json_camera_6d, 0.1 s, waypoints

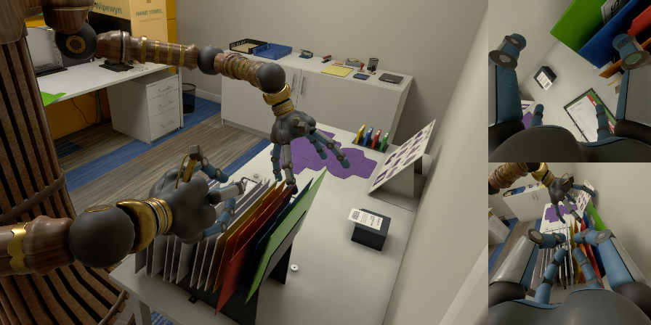R -39 57 689, 53 -15 84, 28 96 -1, 28, tips 0 -24 179, 24 0 178, 0 24 179, -24 0 179. L 187 22 982, 41 89 21, -53 42 -74, 195, tips 0 109 179, 110 0 179, 0 -110 179, -110 0 179. Base. Camera 896, 6 -85 -53
{"right": {"position": [-0.039, 0.057, 0.689], "rotation": [0.802, -0.240, -0.547, 0.280, 0.960, -0.010], "gripper": 0.028, "thumb": [0.000, -0.024, 0.179], "index": [0.024, 0.000, 0.178], "middle": [0.000, 0.024, 0.179], "ring": [-0.024, 0.000, 0.179]}, "left": {"position": [0.187, 0.022, 0.982], "rotation": [0.741, -0.192, -0.643, -0.529, 0.422, -0.736], "gripper": 0.195, "thumb": [0.000, 0.109, 0.179], "index": [0.110, 0.000, 0.179], "middle": [0.000, -0.110, 0.179], "ring": [-0.110, 0.000, 0.179]}, "base": [0.000, 0.000, 0.000]}

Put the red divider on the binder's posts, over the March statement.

{"right": {"position": [-0.039, 0.076, 0.671], "rotation": [0.810, -0.303, -0.503, 0.322, 0.945, -0.050], "gripper": 0.028, "thumb": [0.000, -0.023, 0.179], "index": [0.024, 0.000, 0.178], "middle": [0.000, 0.023, 0.179], "ring": [-0.025, -0.001, 0.178]}, "left": {"position": [0.188, 0.022, 0.983], "rotation": [0.742, -0.192, -0.642, -0.529, 0.421, -0.737], "gripper": 0.195, "thumb": [0.000, 0.110, 0.179], "index": [0.110, 0.000, 0.179], "middle": [0.000, -0.110, 0.179], "ring": [-0.110, 0.000, 0.179]}, "base": [0.000, 0.001, 0.000]}
